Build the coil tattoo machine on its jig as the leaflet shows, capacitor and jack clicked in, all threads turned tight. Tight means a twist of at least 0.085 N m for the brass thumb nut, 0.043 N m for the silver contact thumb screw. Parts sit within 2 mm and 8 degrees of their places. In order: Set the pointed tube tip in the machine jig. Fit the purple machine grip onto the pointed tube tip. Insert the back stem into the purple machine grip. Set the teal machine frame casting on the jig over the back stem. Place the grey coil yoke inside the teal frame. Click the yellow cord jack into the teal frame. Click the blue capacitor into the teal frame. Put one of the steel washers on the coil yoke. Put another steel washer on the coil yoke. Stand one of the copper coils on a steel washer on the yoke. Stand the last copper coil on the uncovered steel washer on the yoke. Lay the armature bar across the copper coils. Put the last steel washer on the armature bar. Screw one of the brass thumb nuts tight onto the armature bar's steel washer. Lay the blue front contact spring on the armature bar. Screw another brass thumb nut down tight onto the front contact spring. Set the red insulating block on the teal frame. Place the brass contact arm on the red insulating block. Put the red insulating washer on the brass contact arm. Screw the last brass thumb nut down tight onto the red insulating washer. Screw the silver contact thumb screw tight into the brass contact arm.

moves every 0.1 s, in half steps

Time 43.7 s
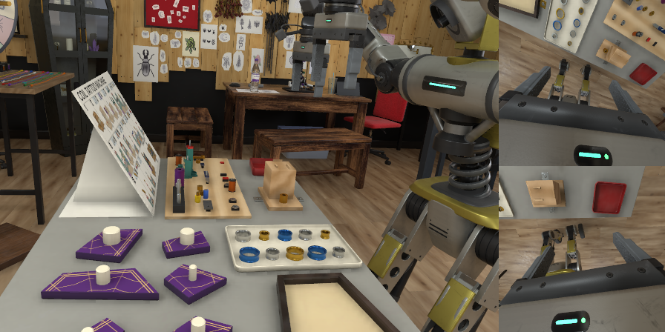C517 R540531523500600500463500593110e571472588 L542518453500600500463500593110e592474403

hold
B505500501
B518500505
B532500509
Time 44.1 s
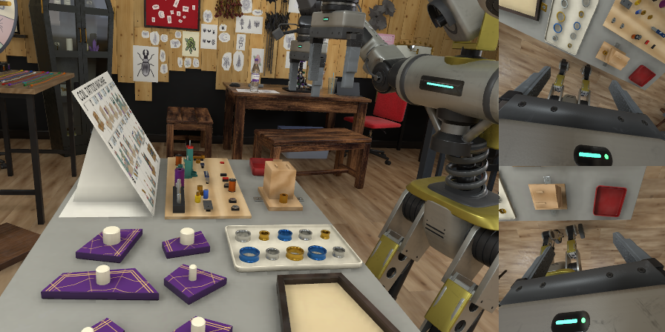C517 R536531520499600500462500592110e568472586 L538517451499600500462500592110e590474401

B537500510
B530500508
B516500503
B512500495
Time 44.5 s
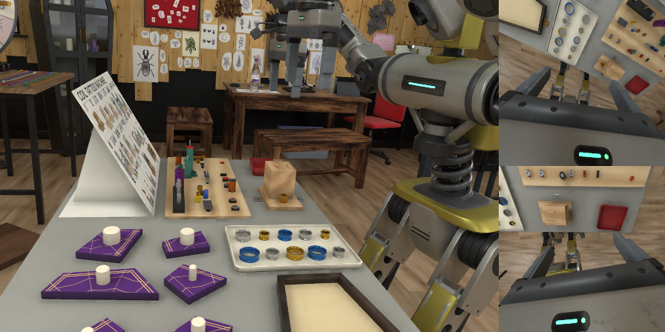C517 R524531514500600500460500592110e554472580 L528518445500600500460500592110e580474396

B520500485
B531500478
B533500479
B522500487
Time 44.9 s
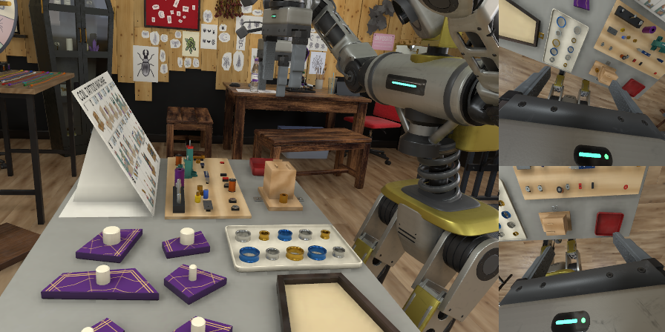C517 R515532515500600500466500594110e549472579 L514518445500600500465500594110e565474394

hold
hold
hold
hold
